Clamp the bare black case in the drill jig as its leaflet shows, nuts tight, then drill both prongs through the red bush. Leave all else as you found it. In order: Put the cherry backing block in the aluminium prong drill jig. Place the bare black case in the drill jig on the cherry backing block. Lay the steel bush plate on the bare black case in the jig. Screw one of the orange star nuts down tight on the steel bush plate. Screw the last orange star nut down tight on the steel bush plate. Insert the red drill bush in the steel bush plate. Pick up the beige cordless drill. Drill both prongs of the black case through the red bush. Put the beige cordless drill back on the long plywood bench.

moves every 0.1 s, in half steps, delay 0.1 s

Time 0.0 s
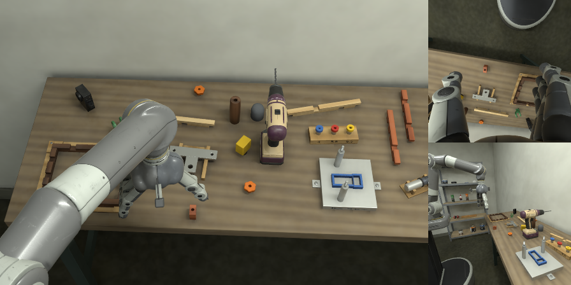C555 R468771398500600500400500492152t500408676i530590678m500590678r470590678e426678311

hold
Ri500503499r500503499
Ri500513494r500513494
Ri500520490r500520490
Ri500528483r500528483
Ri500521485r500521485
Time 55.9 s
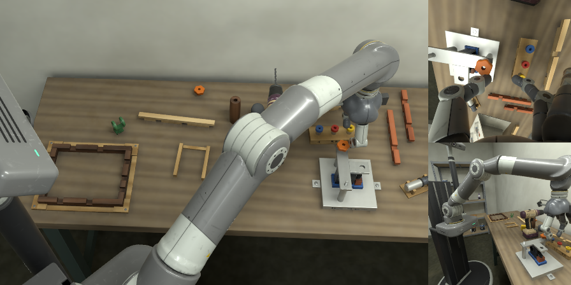C555 R589794457501600500491501600045t500469674i530624657m500537678r470625657e516709391

R433500530t500494501
R468502557
R504500566t500503500
R544500547t500507499
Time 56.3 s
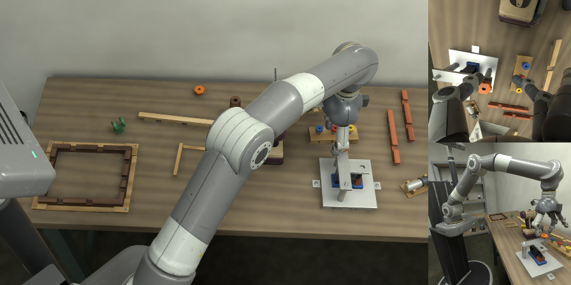C555 R576794460500600500491500600061t500452677i530624657m500537678r470625657e510704390

R571502512t500508499
R570502467t500505499
R541502435
R500502429t500493501
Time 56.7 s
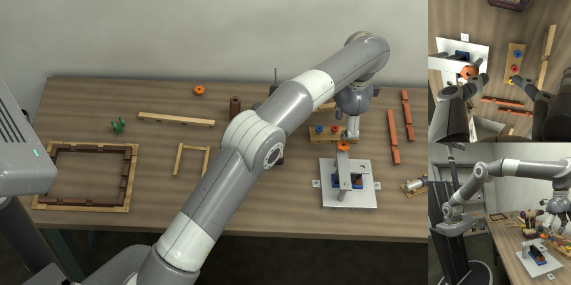C555 R586794465500600499491501600045t500468674i530624657m500537678r470625657e517714395

R457504443t500487503
R429502485t500486503
R431498529t500493501
R467502558
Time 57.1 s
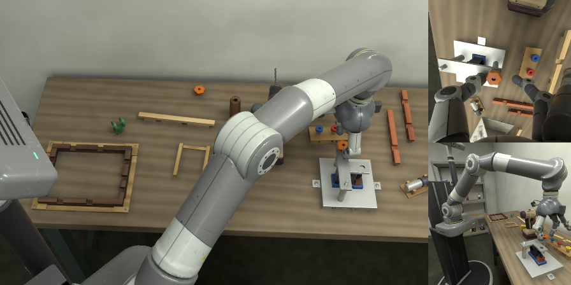C555 R581794454500600500491500600055t500458676i530624657m500537678r470625657e512703387

R504500566t500502500
R543500549t500506500
R571502515t500508499
R571502466t500505499
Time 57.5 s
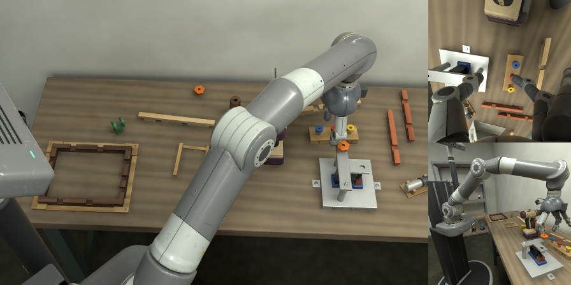C555 R578794467499600500492500600057t500457676i530624657m500537678r470625657e513711395

R543502434
R500500429
R463506438t500486504
R454506461t500480505
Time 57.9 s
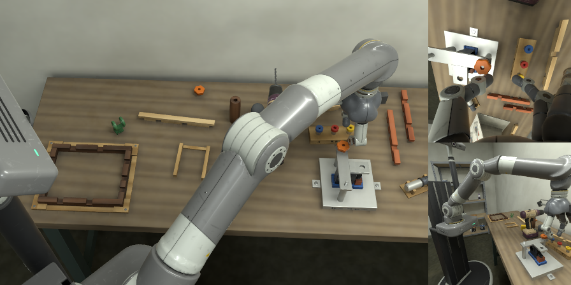C555 R589794458501600500490500600037t500477672i530624657m500537678r470625657e517709391

Rt500475506
R486512507t500484503
Rt500497501
R502498494t500504499
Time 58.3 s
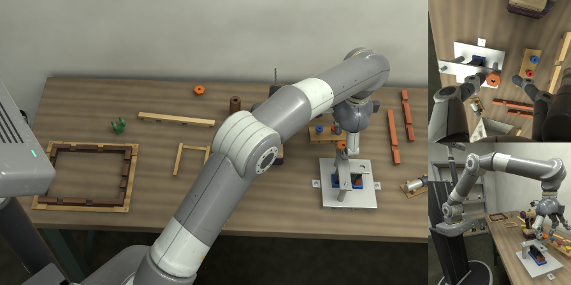C555 R582794454500600500490500600056t500458676i530624657m500537678r470625657e513704387

Rt500507499
R487500510
R461500525
R450498526
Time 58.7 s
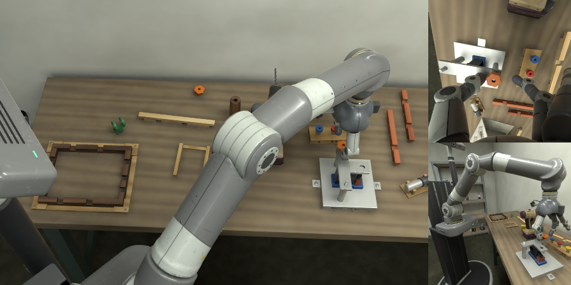C555 R582795454500600500491500600055t500459676i530624657m500537678r470625657e512703387

R458498512t500505499
R499500483
R549500460t500502500
R561500462
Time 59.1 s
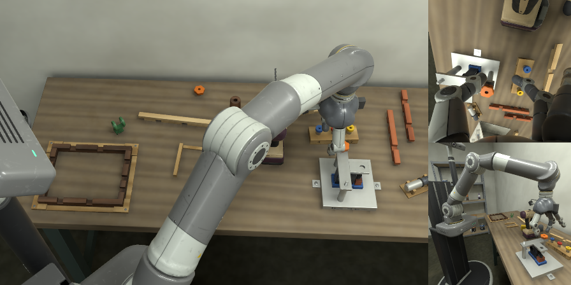C555 R574794457500600500491500600053t500461676i530624657m500537678r470625657e509701387

R532502480
Rt500499500
hold
hold
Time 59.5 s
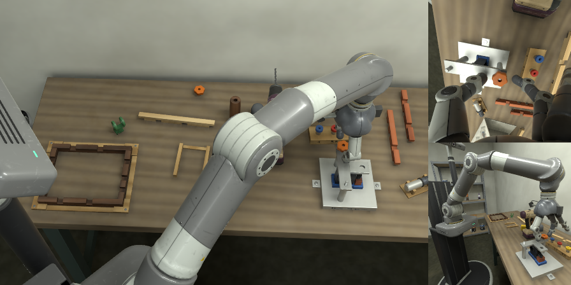C555 R583794450500600500491500600052t500462676i530624657m500537678r470625657e513702385

R501500498500474500500t500509500m500491500
R500500500500452500500t500512500m500488500
R500500500500466500500t500512500m500488500
R500500500500488500500t500513500m500487500
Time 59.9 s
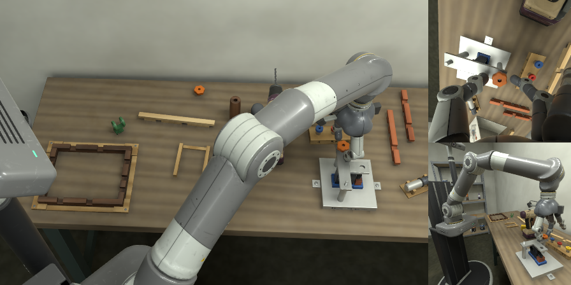C555 R583794450500600500477500597045t500465676i530624657m500533678r470625657e514702384

Rt500503499m500495498
R500500500t500510496i500495504m500483493r500497503
Rt500518492i500493506m500471486r500493506
Rt500521491i500492506m500467485r500491508
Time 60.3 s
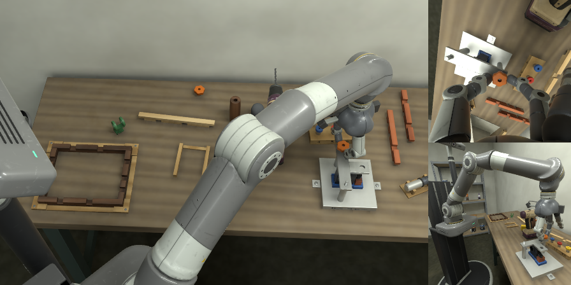C555 R583794450500600500467500595030t500473677i530624657m500525679r470625657e514702384

Rt500523491i500492506m500466485r500492506
Ri500492506r500492506
Ri500492505r500494505
Ri500492505
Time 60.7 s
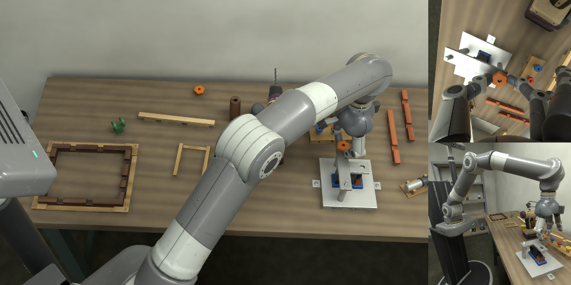C555 R583795450500600500468500595027t500474675i530613666m500524677r470611668e514702384

Ri500492505r500499500
Ri500492505r500498501
Ri500492505r500495503
Ri500493504r500494503
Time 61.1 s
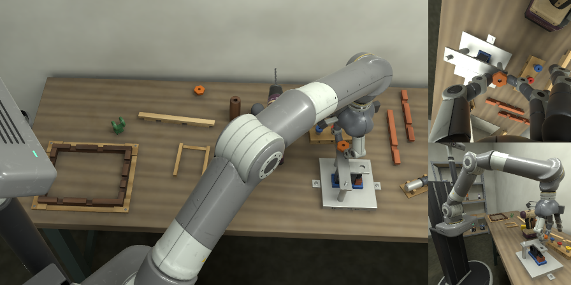C555 R583795450500600500468500595027t500474675i530604672m500524677r470608670e514702384

hold
R500496500i500498501r500496502
Rr500495502
hold
